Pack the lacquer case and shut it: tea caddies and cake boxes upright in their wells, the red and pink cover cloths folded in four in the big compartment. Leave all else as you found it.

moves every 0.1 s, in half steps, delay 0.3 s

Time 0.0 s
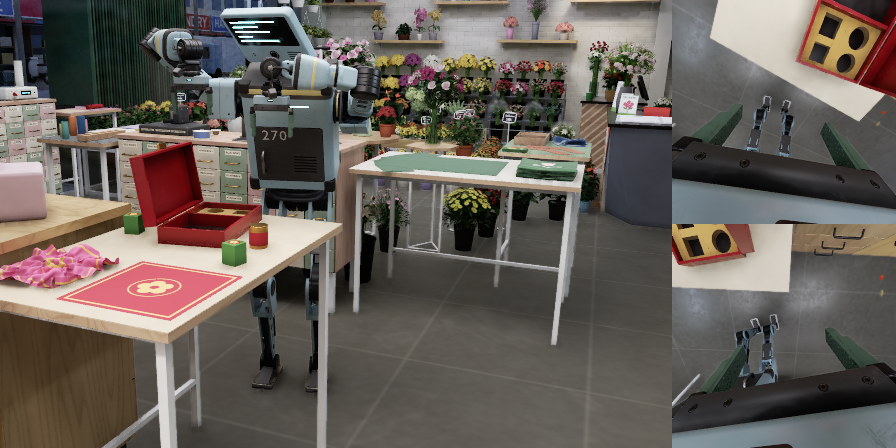C515 R376553827500600500401500511110e330494890 L448565789499600499401499512110e524523796

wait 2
R497500499
R493498499499502498500
R490496499498506496500
R486496499496508497500e494506515
R481496499496508497500e494508519
R478496498495508496500e491514521
R474496498496510493500e487518523
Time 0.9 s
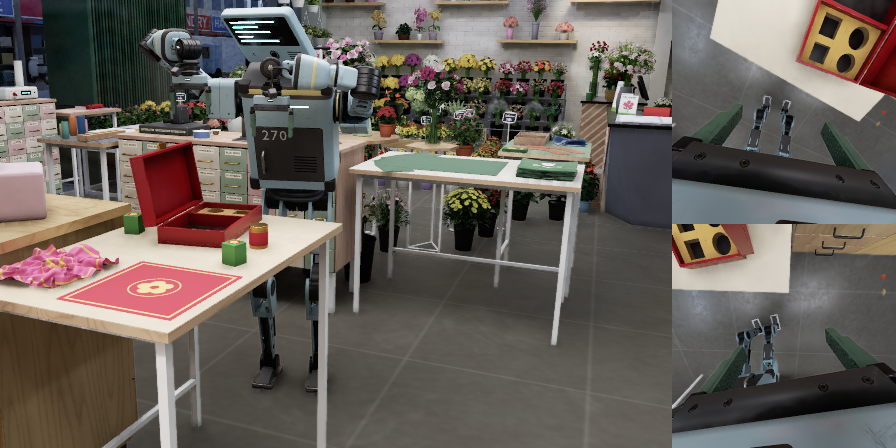C515 R373553827502600499401502515110e329496892 L448565789499600499401499512110e524523796

R470496500496512493500e486520525
R469496501495512491500e485524526
R468498499495514491500e485528526
R465500498494514489500e483532527
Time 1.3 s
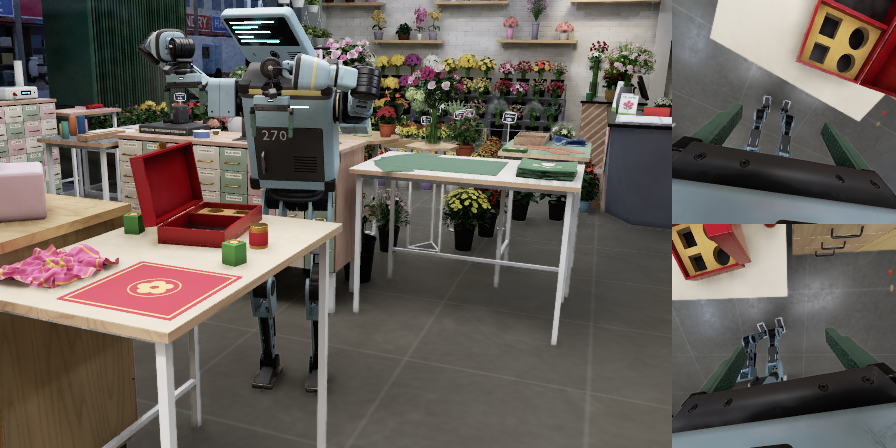C515 R369552826506600495402506521110e326499897 L448565789499600499401499512110e524523796

R465502498494514489500e482538526
R465502498493514488500e482540526
R466508500495512487500e480544522
R467510497495512487500e480546518
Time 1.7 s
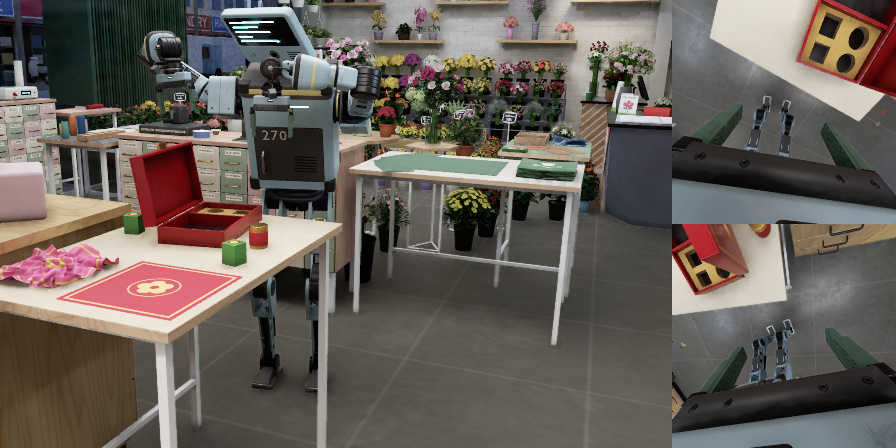C515 R361551826513599490406515531110e323507903 L448565789499600499401499512110e524523796

R468516495497512486500e482550512
R472520495498510483500e482554510
R477520492498508483500e482554505
R480522488497506486500e483554498
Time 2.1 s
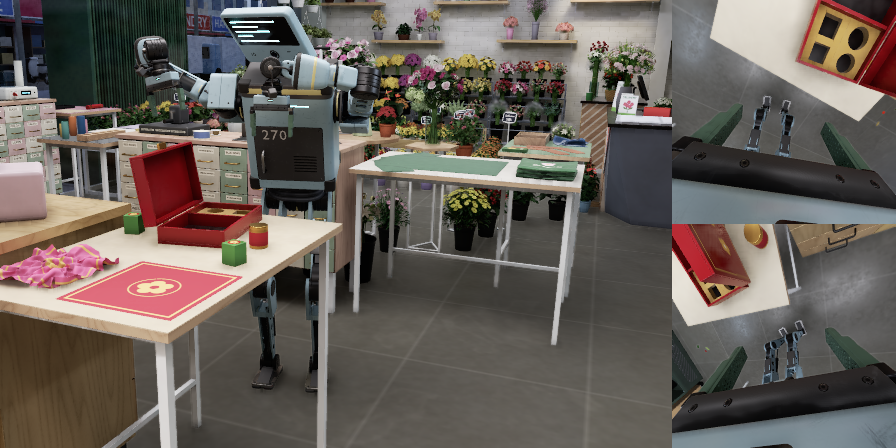C515 R353554826523596484413528540110e318518907 L448565789499600499401499512110e524523796

R485526485499504485500e483558489
R492526481500502484500e485554481
R497528477500500487500e487552475
R502528474501498488500e488548470
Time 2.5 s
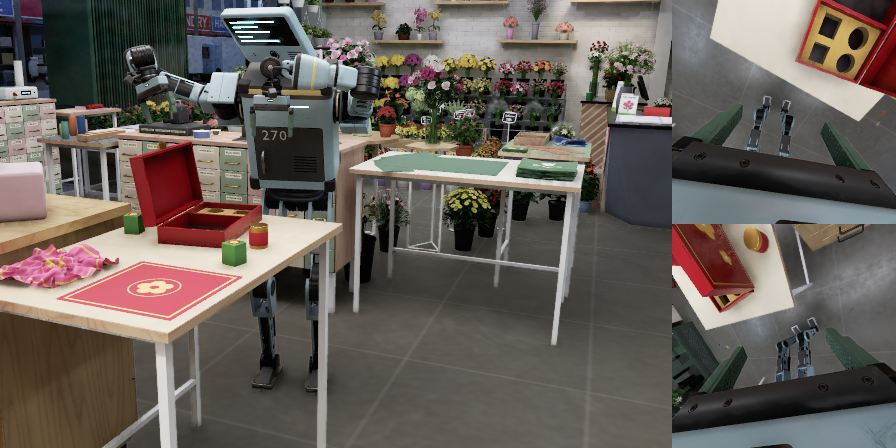C515 R348558824533592481418538543110e314530906 L448565789499600499401499512110e524523796

R507526471501498490500e490542460
R512526468502496492500e491536457
R518522465503492494500e495530453
R520522466504492495500e498528449
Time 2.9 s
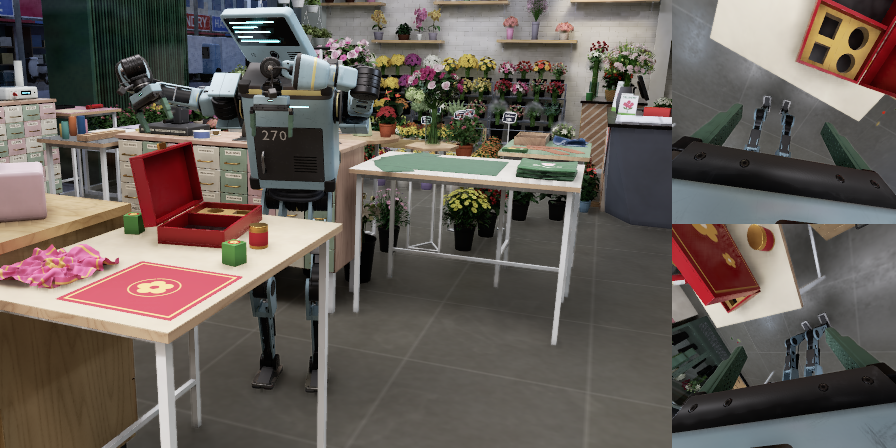C515 R348565818544588481423547543110e312541900 L448565789499600499401499512110e524523796

R522520465504492498500e498522446
R524516464504490503500e499516444
R525512466505490504500e502498444
R525510466504490507500e505488445
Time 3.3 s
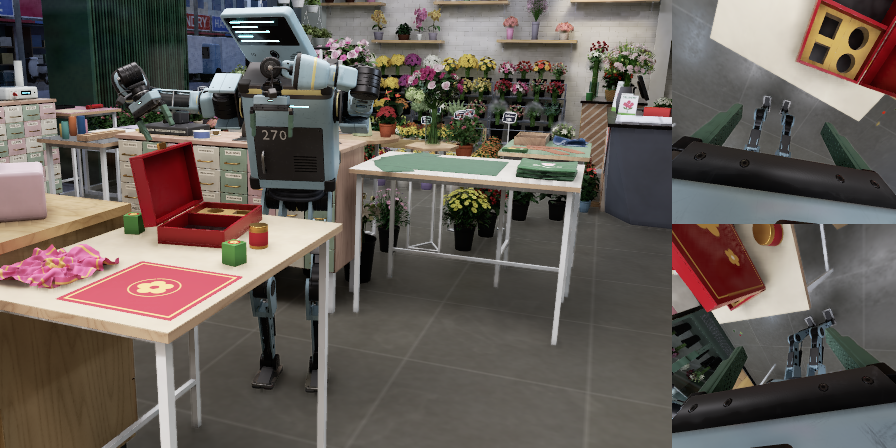C515 R352570810548587487423549540110e311547889 L448565789499600499401499512110e524522796

R523504467502490508500e506482449
R520504469504492512500e509482450
R516500471505492513500e509478454
R514498472503492514500e511472458
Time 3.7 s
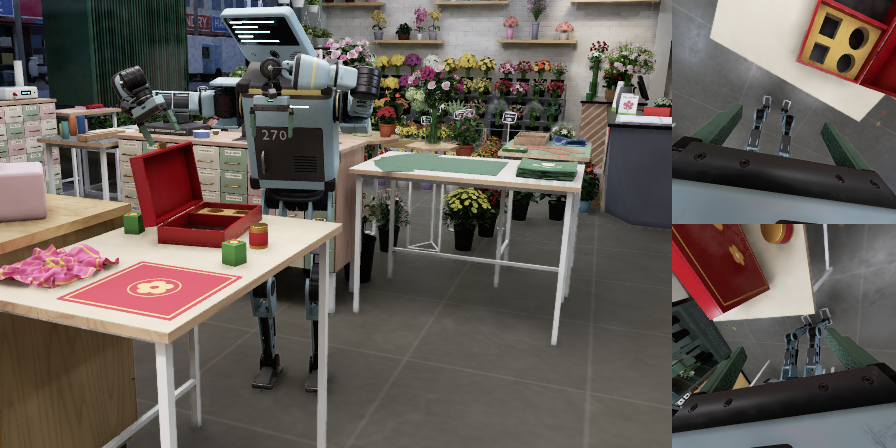C515 R357572803545589492418545536110e312545877 L448565789499600499401499512110e524523796

R510496476502494517500e513470461
R506492478502496517500e513466466
R502492478502496517500e513466470
R498490480501498518500e515464474 Le502500499
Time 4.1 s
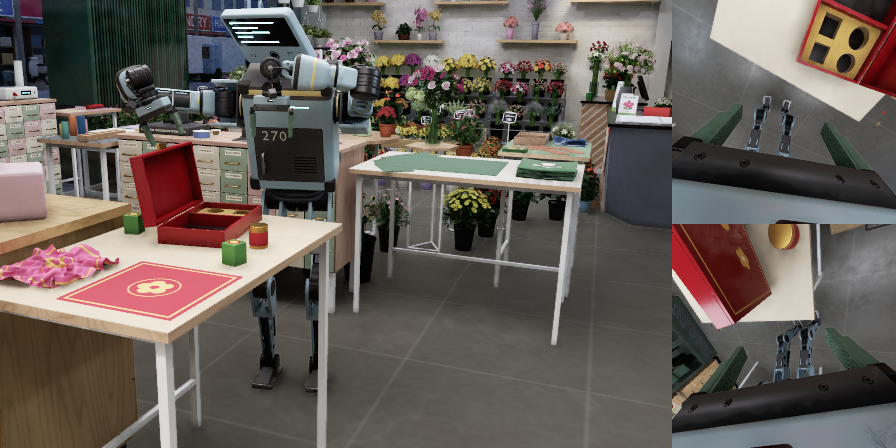C515 R361572797535594498411534531110e315539867 L448565789499600499401499512110e524523796

R495488482501498518500e515464478
R492488486501500518500e516462483
R491484487501500518500e515464485
R492484489500500516500e514468488
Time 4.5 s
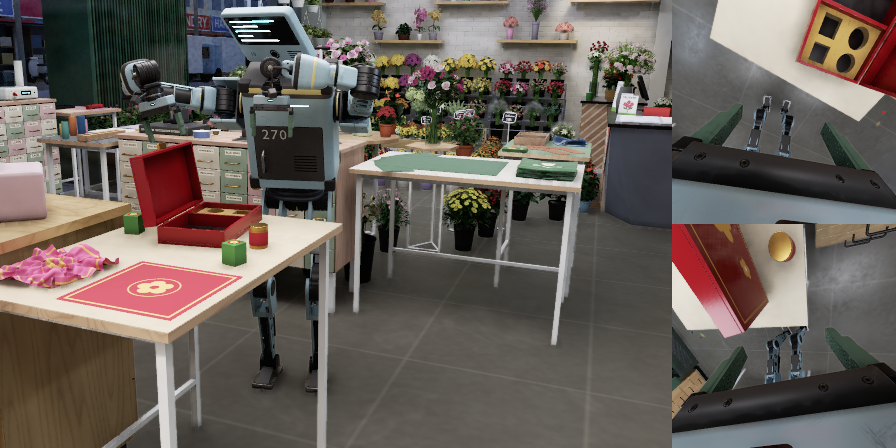C515 R361570793524597500407523530110e318532861 L448566789499600499401499512110e524523796

R490486490499502514500e513470491
R488486491500502513500e512470496
R490486494499502512500e512472496
R491488496499502510500e508480498
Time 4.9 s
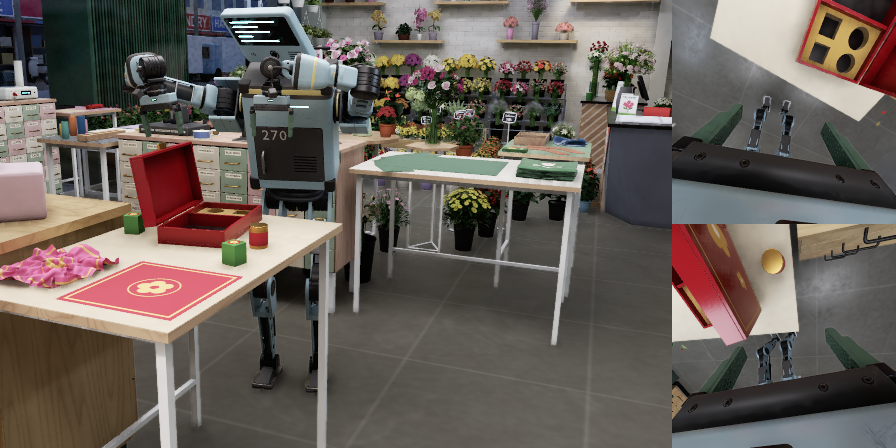C515 R359567790511599500405511530110e321524858 L448565789499600499401499512110e524523796

R491490496500500509500e508482498
R492492498499500507500
R495496498
R497496499
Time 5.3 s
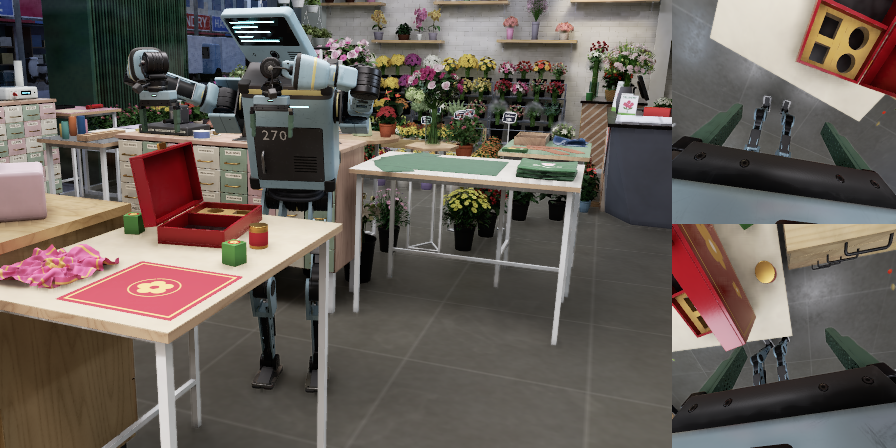C515 R356564788503600500405503531110e323519857 L448565789499600499401499512110e524522797

hold
hold
hold
B504502497
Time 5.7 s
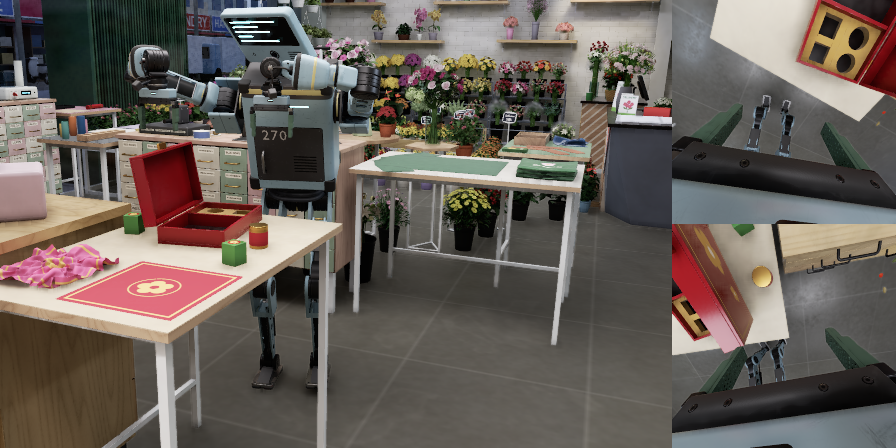C515 R355563788500600500405501531110e323518857 L448565789499600499401499512110e524522797

B513506490
R503502496501502502500 B526511480
R502502492 B538516470
B547519463
B553522459
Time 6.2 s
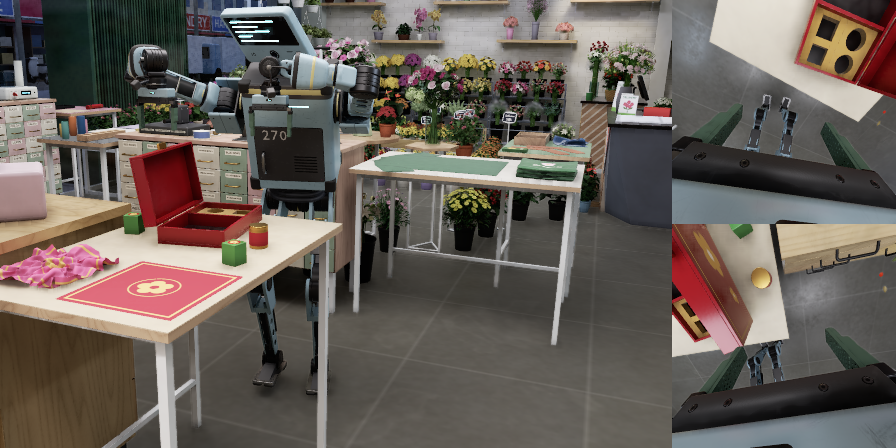C515 R354563787500600499406500535110e324518856 L446565784499600499401500515110e522522789

B555522457
B554521458
B550520461
B542517467
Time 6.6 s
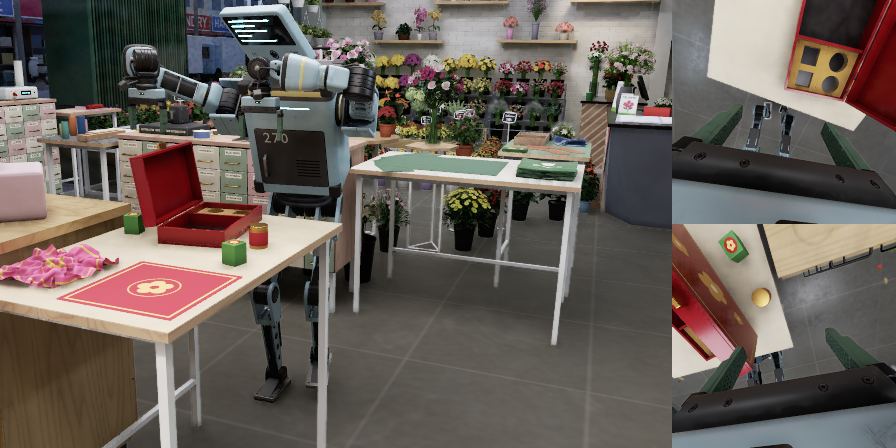C515 R346563774500600500412500548110e326518849 L437565759499600499404499528110e515522758

B531513474
B519508484
hold
hold
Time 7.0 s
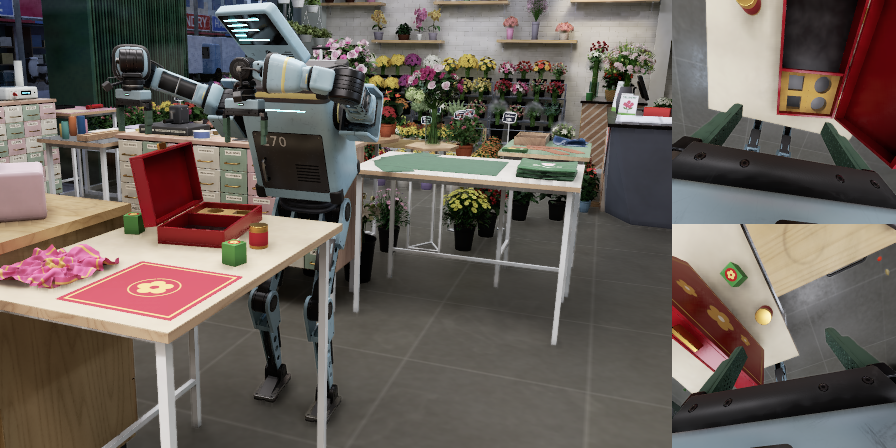C515 R340563767500600500417500556110e327518843 L429566743499600500407499537110e505522733

hold
R500500500
hold
hold
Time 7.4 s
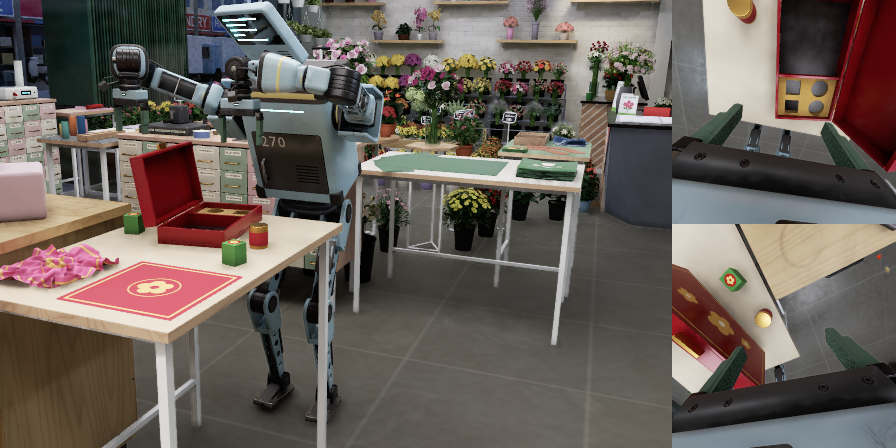C515 R340563768500600500417500556110e327518842 L429565744499600499407499538110e504522731

hold
hold
hold
hold
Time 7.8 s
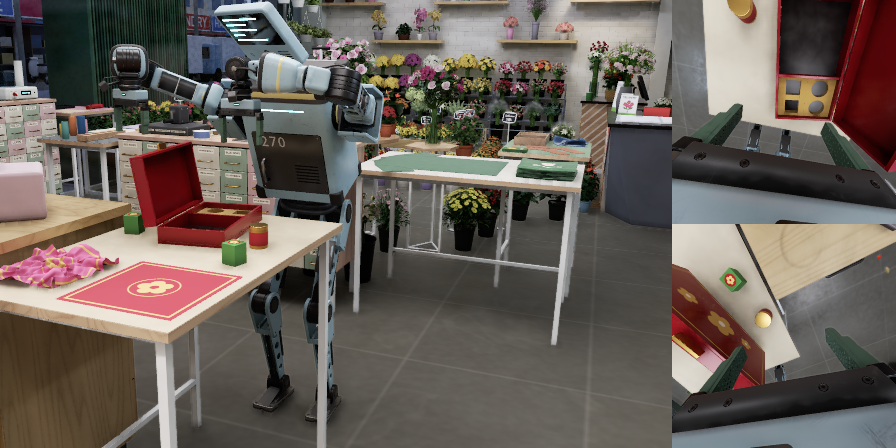C515 R340563767500600500417500556110e327518842 L429565743499600500407499537110e504522731

R503510496503502496469 L504510486500496500469
R503522494507504492500 L510524472500492500500
R508538489515508485500 L517544448500486500500
R511550483518510479500 L523558429500480500500
R512558480522512477500 L524566419500476500500
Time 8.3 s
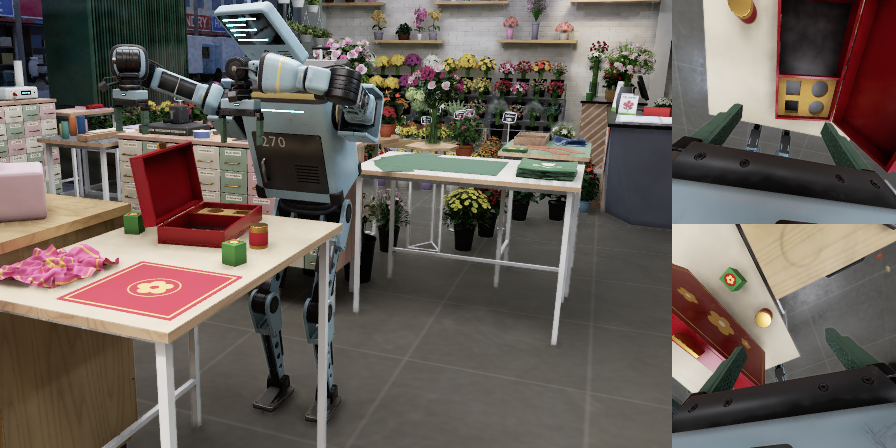C515 R340565767503600503418501557093e327519841 L430568741499600499406499535095e505524730

R512560480523512476500 L526566418500476500500
R513560482523512476500e512524446 L527566420500476500500
R513560482522512477500 L529568419500476500500
R512558480522510477500 L528568417500476500500e511530494
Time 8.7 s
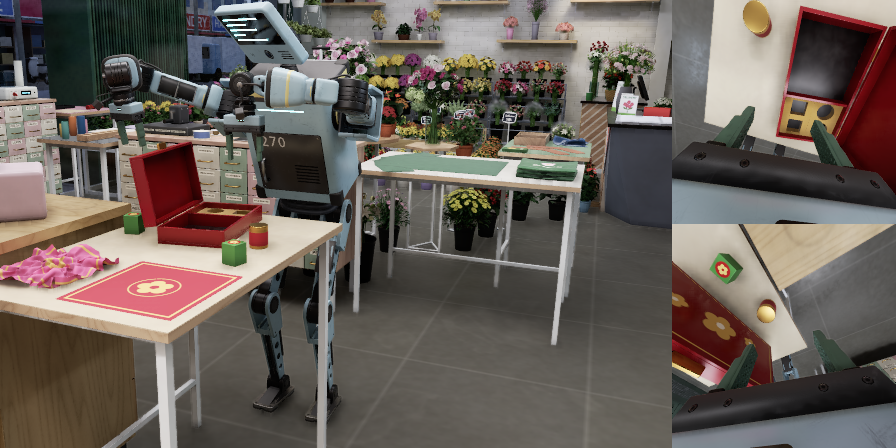C515 R342576763518597516423504564079e328524830 L434579726499600500402499521079e512533727

R512560480524510478500 L526568418499476498500
R512558480525510480500 L525564420497476499500
R512558480527510479500 L525562425498478501500
R510554481525510480500 L520546444500484500500
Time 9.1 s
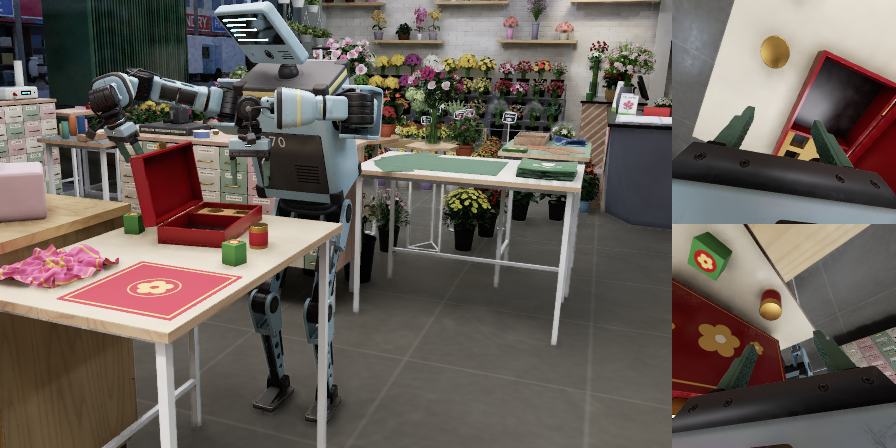C515 R345589759537588530430506571079e332532817 L440594707500600500400500502079e515540726

R510550481524510480500 L511530465500490500500
R507538487517506486500 L503512485498494501500
R505526493511504492500
R503510496 L500498500
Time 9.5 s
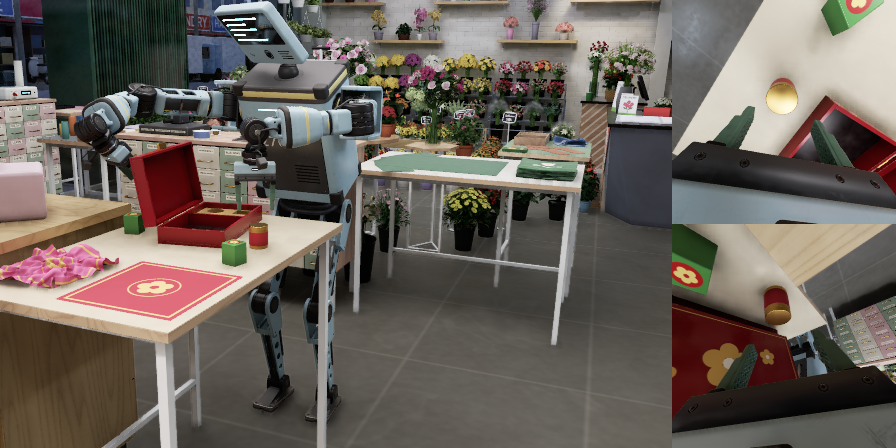C515 R347602755553573542436502577079e341546802 L445606693500600501401500487079e514546726

L500500500
hold
R498500501500500500500
L500502500
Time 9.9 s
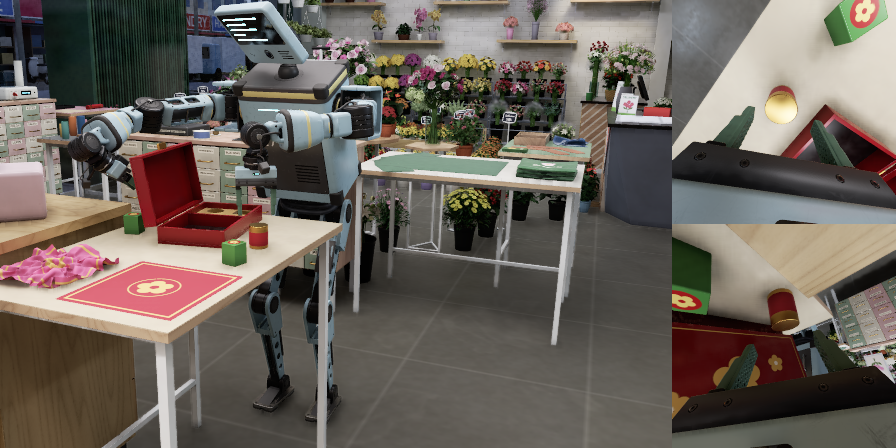C515 R348606753558567546438500579079e345551797 L445607692500600500401500485079e514547726

L500514500
L501530502
L501546502
L501552502502502499500e494520501
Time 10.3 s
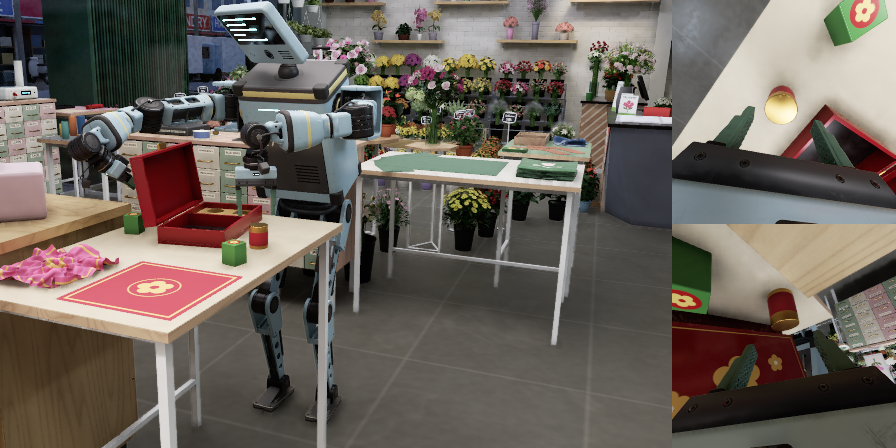C515 R348606753558567546438500579079e345551797 L445609692499600500401499486079e514547726

L501548502
L500536500
R500500500 L501522502
hold
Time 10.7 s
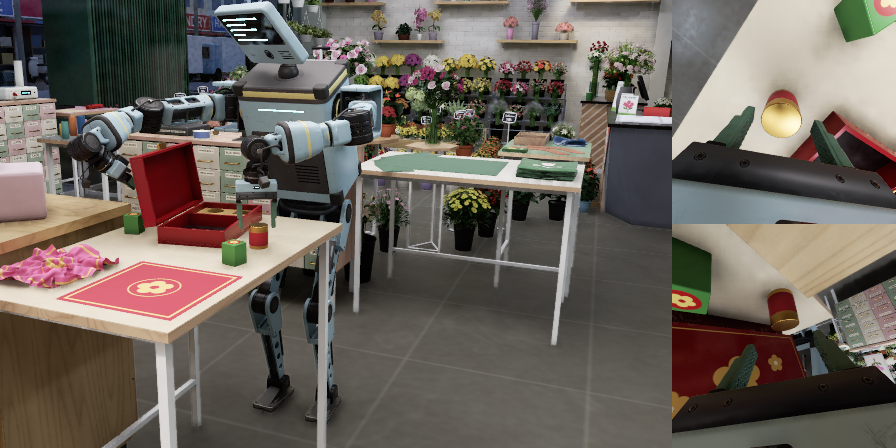C515 R348606753558567546438500579079e345551797 L445619692500600501401500486079e513552726

hold
L500500500499500498470
hold
hold
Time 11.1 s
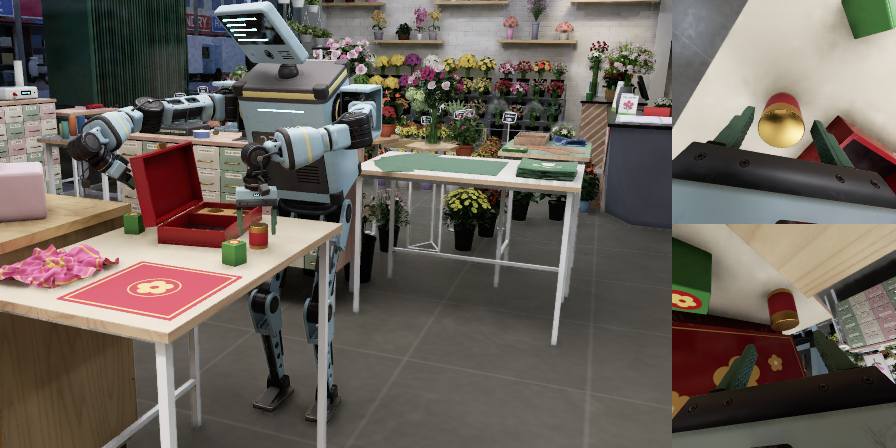C515 R348606753558567546438500579079e345551797 L445622692500600501401500486079e513554726

hold
L500496500
L500482500
L497466504500502500495
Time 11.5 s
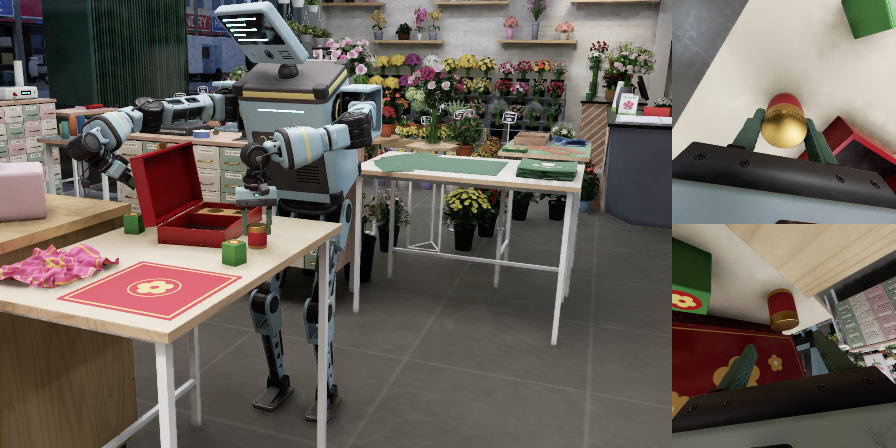C515 R348606753558567546438500579079e345551797 L445622692501600500401501486053e513553726

R500500500 L488452525500508500500
L479446550501516502500
L471448573501524502500
L462458586500524500500e489470501
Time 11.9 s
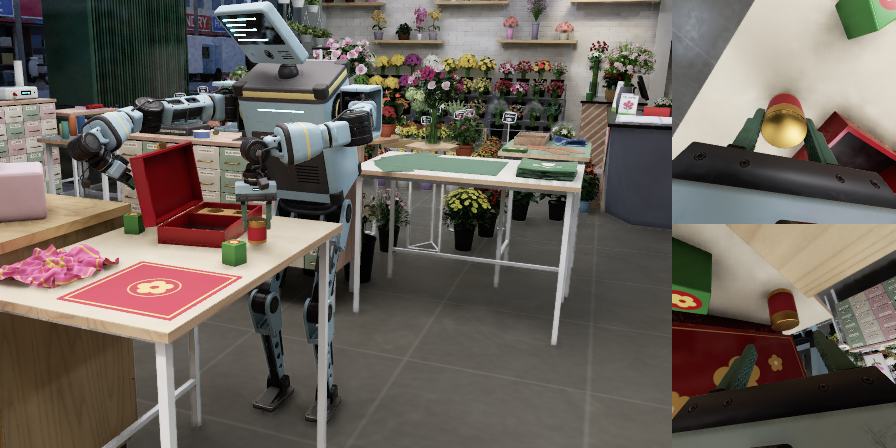C515 R348606753558567546438500579079e345551797 L444614696500600500400500491053e513550726

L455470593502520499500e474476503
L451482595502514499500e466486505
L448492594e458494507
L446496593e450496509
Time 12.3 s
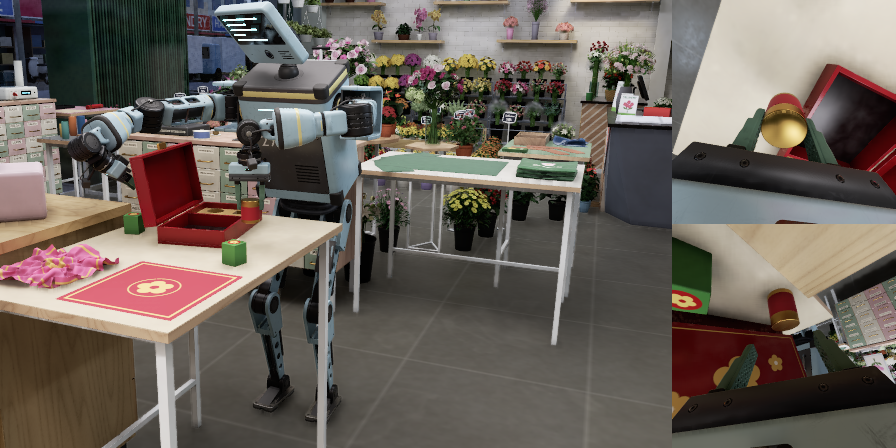C515 R348606753558567546438500579079e345551797 L436606713500600500400500506053e511544726

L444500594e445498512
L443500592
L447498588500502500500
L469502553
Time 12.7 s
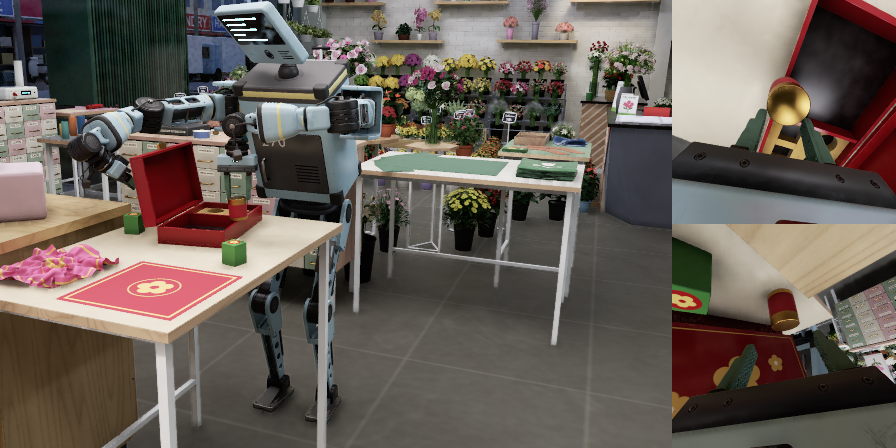C515 R348606753558567546438500579079e345552797 L425605733501600500400501509048e501543728

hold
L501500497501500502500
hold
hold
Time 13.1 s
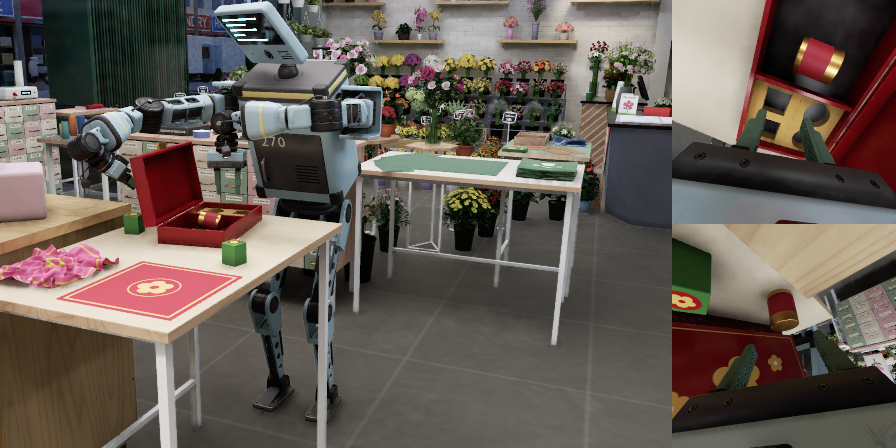C515 R348606753558567546438500579079e345551797 L417605745501600500400501509048e492544731

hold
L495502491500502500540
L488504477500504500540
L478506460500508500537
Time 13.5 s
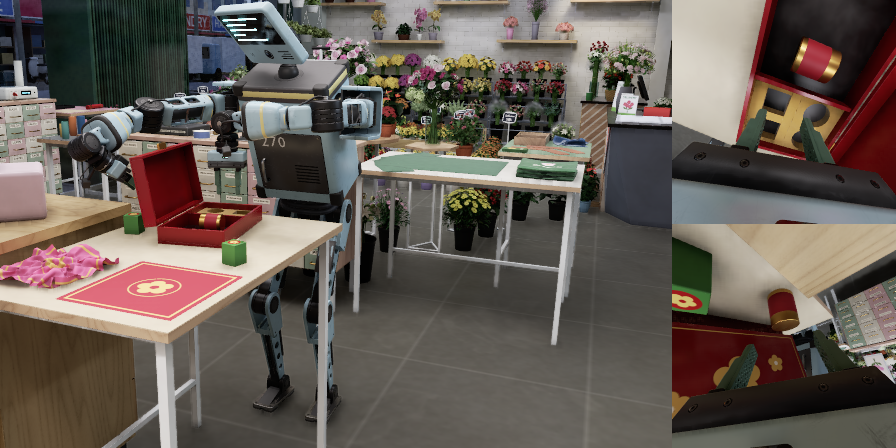C515 R348606753558567546438500579079e345551797 L417605745500600500400500509048e492544730

L468510445500510500500
L463510436500512500500
L464510438498512501500
L475508454498510501500
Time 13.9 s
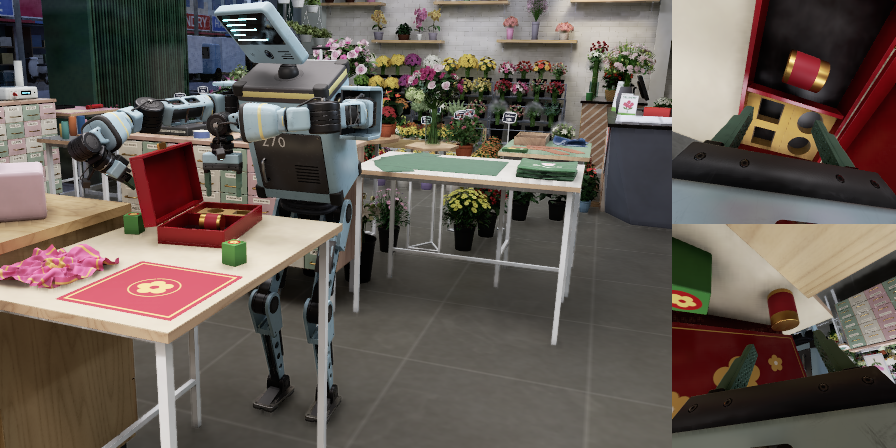C515 R348606753558567546438500579079e345551797 L413606737500600501401500515090e489546732

L485504472
L493502488498502501500
hold
L500500500
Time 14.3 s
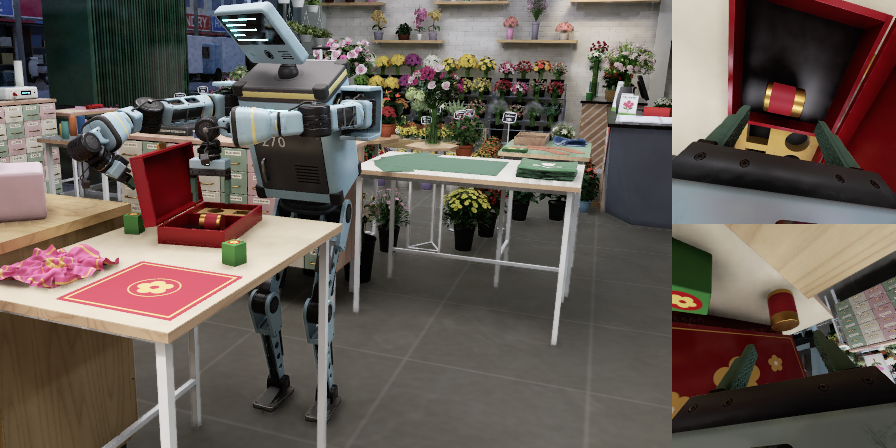C515 R348606753558567546438500579079e345551797 L407608727500600500402500522090e483548734

hold
L500502500
L500512500
L500524500e496506502
L500536500e496512502
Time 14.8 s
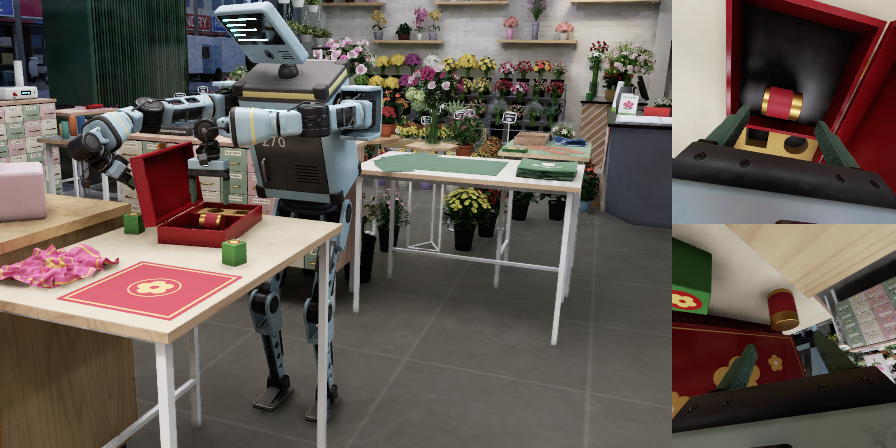C515 R348606753558567546438500579079e345551797 L407608726500600500402500522090e483548734

L500544500
L502550499
L500546500
L500540500
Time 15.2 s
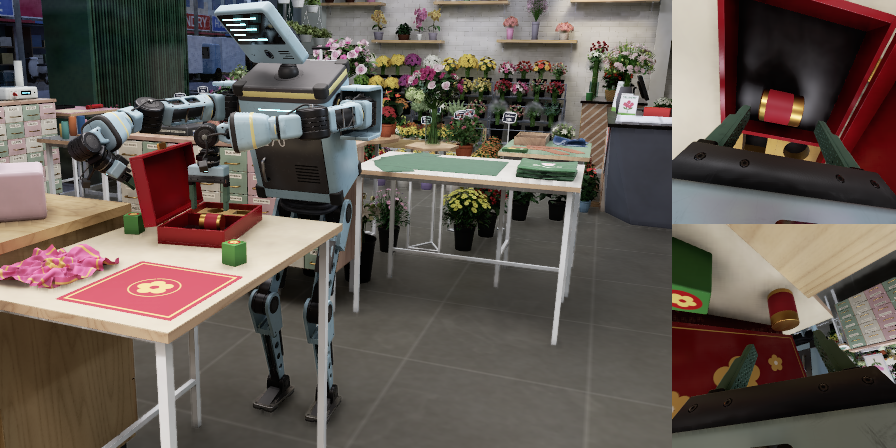C515 R348606753558567546438500579079e345551797 L407616726500600500402500522090e482551735

L500528500
L502516499
hold
L500500500
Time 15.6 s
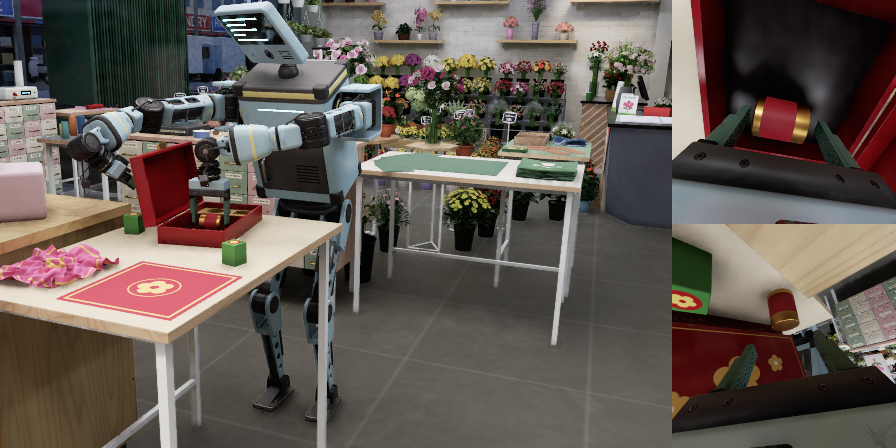C515 R348606753558567546438500579079e345551797 L407624726500600500402500522090e482556736

L500500500502500499470
hold
hold
hold
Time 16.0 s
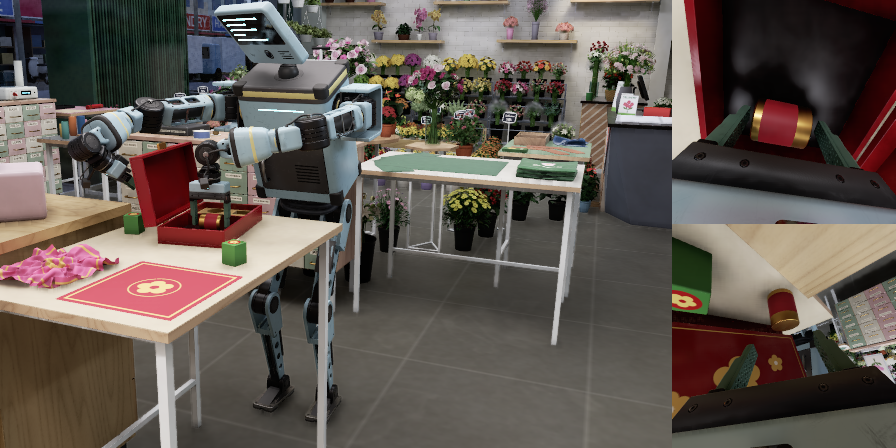C515 R348606753558567546438500579079e345551797 L407625726500600500402500522080e482557736

L500498500
L499494498500504500500
L499488494500510500494
L500488491500520500500
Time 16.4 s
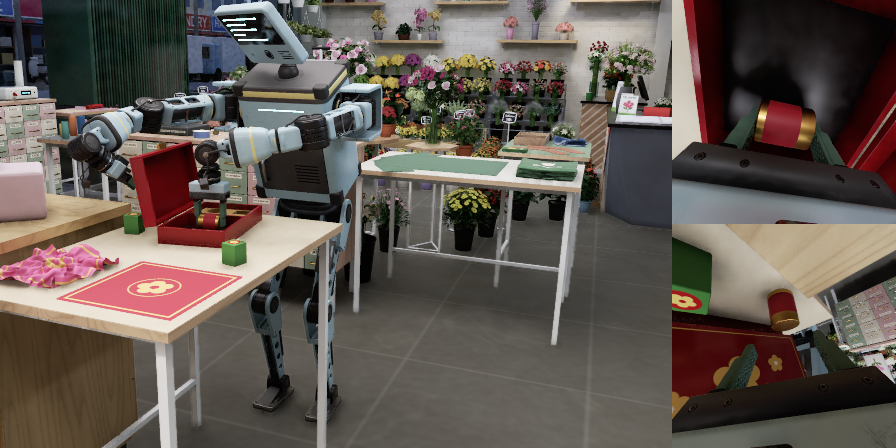C515 R348606753558567546438500579079e345551797 L407625726500600500402500522064e482557736

L501490488500530500500
L500492487500534500500
L499496489500534500500e498492501
L500498491500534500500e498492501
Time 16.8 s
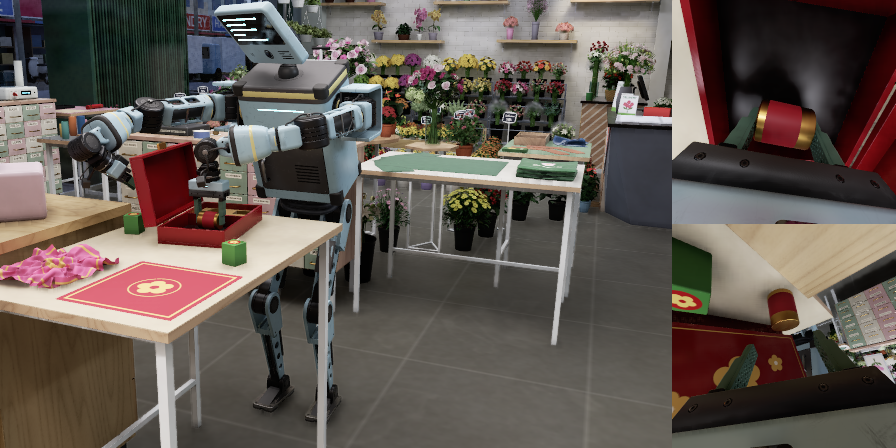C515 R348606753558567546438500579079e345551797 L407622724501600500408500539064e482556736

L499498489501534502500e500498500
L500500491501534502500
L500502491500536500500
L499498489500536500500
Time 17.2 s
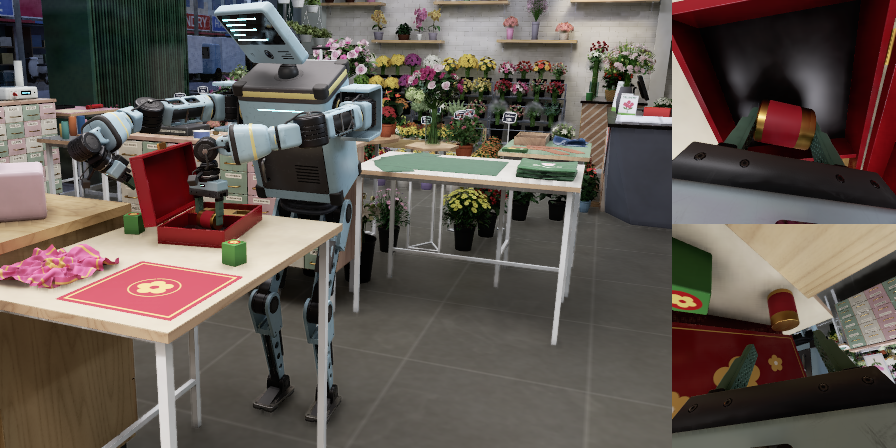C515 R348606753558567546438500579079e345551797 L407622722500600500420500559064e481555736

L500498491500534500500
L501500493500534500500
L501500493500534500500
L499500494500534500500
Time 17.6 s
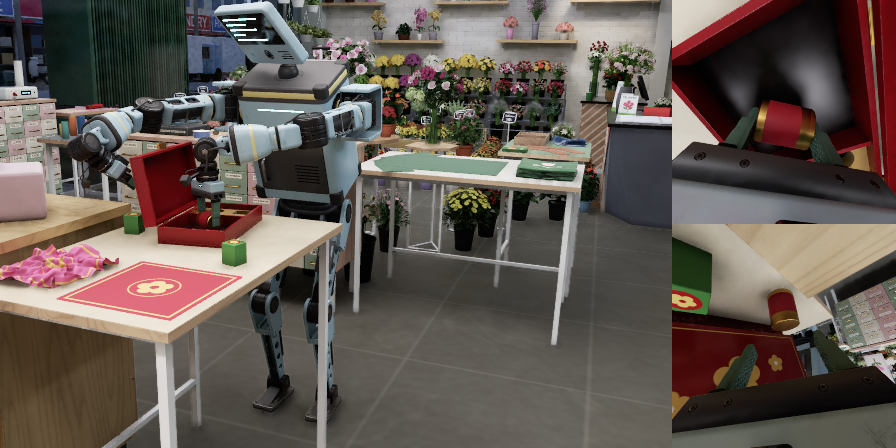C515 R348606753558567546438500579079e345551797 L407622720500600500439500579064e481556736

L500502496500536500500
L500502496500536500500e500494500
L502500495500534500500
L499498494500534500500
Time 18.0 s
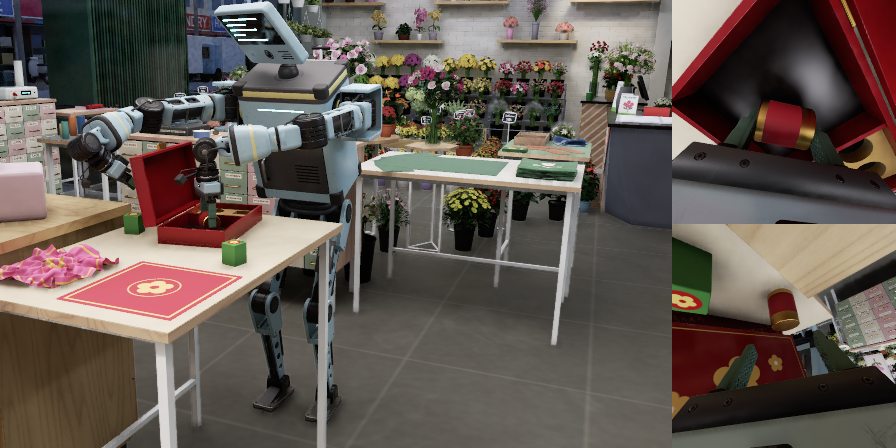C515 R348606753558567546438500579079e345551797 L407622719500600500462500593064e480556736

L501500493500534500500
L500504496500532500500
L501506497500530500500
L499508498500522500500
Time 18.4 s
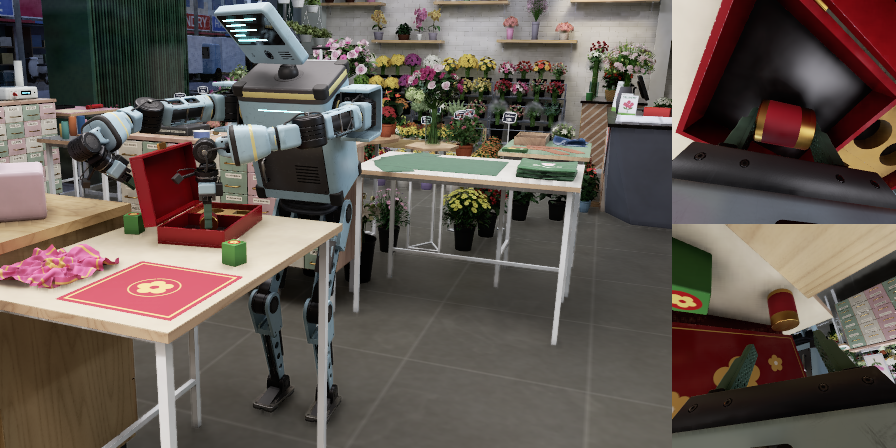C515 R348606753558567546438500579079e345551797 L407622717500600500488500599064e480556736

L500510500500514500500
L500508500
hold
hold
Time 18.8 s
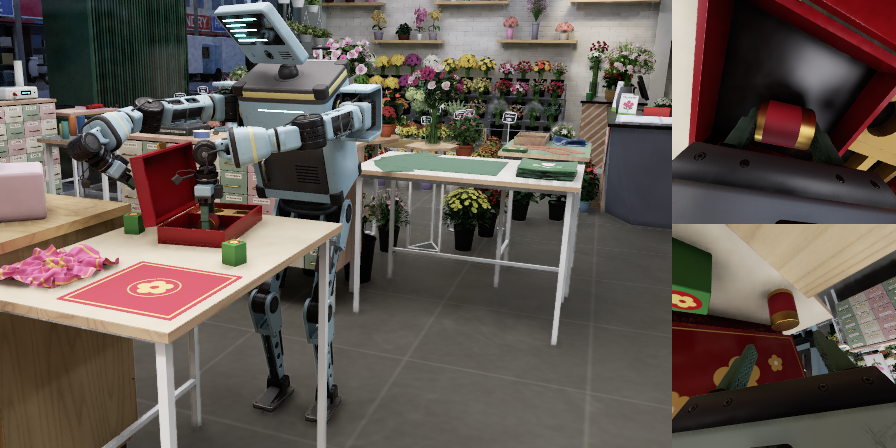C515 R348606753558567546438500579079e345551797 L407624717500600500506500600064e480557737

hold
L500500500500500500522
hold
hold
hold
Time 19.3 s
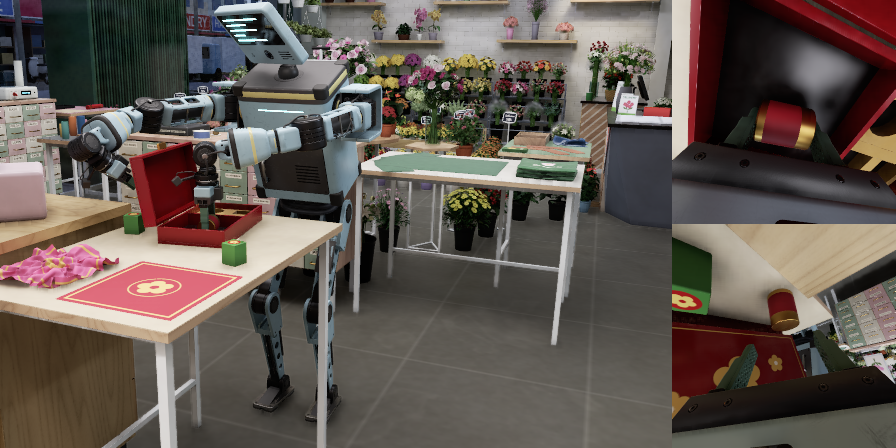C515 R348606753558567546438500579079e345551797 L407625717500600500506500600065e480557737

hold
hold
L500490500
L500474500
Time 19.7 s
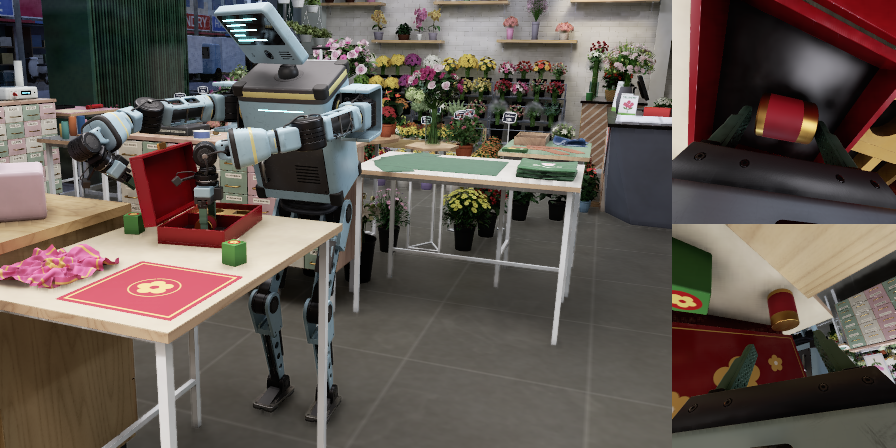C515 R348606753558567546438500579079e345551797 L407625717500600500506500600086e480557737

L500458500
L500444500498498501500e508464493
L501448502496490502500e510464493
L501470502493480504500
